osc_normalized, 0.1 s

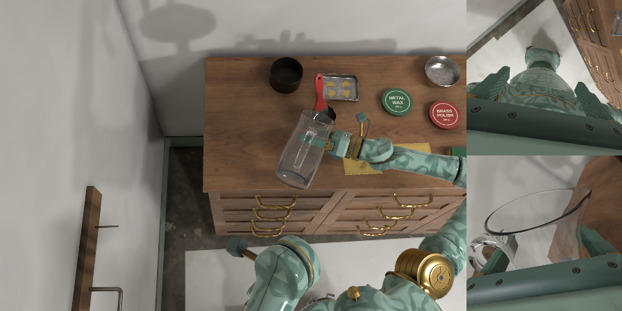R 561 -364 169, 91 38 -14, 16 -65 -75, 102. L 346 48 467, 0 0 -100, 0 -100 0, 110. Camera 344 159 1302, 26 -27 -93, -71 -70 0

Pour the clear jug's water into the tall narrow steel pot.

[-0.008, -0.014, -0.011, 0.033, 0.009, -0.001, -0.66, 0.000, 0.000, 0.000, 0.000, 0.000, 0.000, -1.00]
